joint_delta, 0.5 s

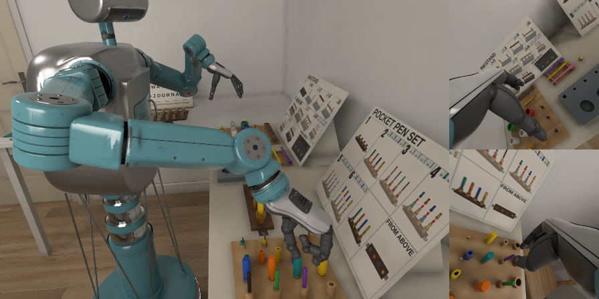R joints 106 79 -113 96 -124 52 -117, 520 -515 102, 0 0 -100, 87 -49 0, 9, tips 15 30 124, 15 64 125, 6 43 74. L joints 52 48 -23 143 53 -115 56, 409 238 225, 0 0 -100, -100 0 0, 96, tips 15 12 123, 21 -106 124, 4 -106 125. Torso joints 284. Base. Camera 388 -909 492, 0 92 -40, 100 -3 -7

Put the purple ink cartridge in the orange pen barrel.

R456483489481466457542494t500504500i500496500m500500500 B500500500
